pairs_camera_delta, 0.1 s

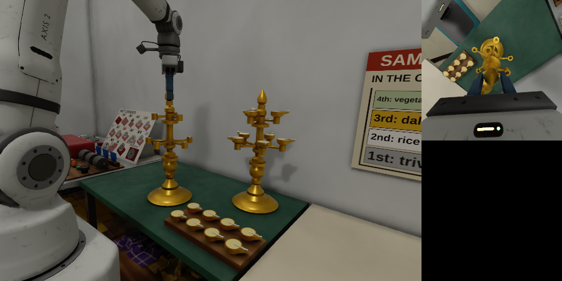R -138 -149 756, -3 98 19, -23 -19 95, 38. Camera 369, 3 -98 -20

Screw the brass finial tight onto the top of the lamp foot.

position x=+0 y=-1 z=+0 rotation rx=+0.0 ry=-0.1 rz=+0.0 grip=-16
